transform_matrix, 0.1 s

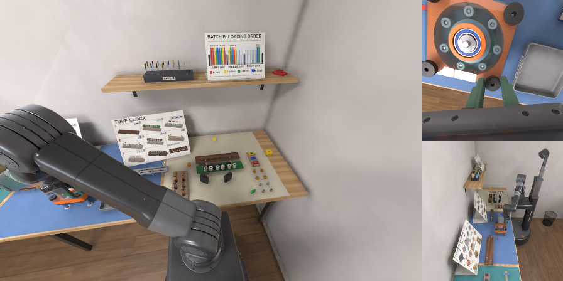R 326 552 107, 0 -1 -100, 34 -94 1, 26. Base. Head -9 41. Camera -86 -9 723, 74 -11 -66, -15 -99 0
matrix: 0.941 0.337 0.001 0.326 0.337 -0.941 -0.006 0.552 -0.001 0.006 -1.000 0.107; gripper: 0.026
base: 0.000 0.000 0.000
head: -0.149 0.722

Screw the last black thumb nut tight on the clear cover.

matrix: 1.000 0.030 -0.001 0.326 0.030 -1.000 -0.007 0.551 -0.001 0.007 -1.000 0.107; gripper: 0.020
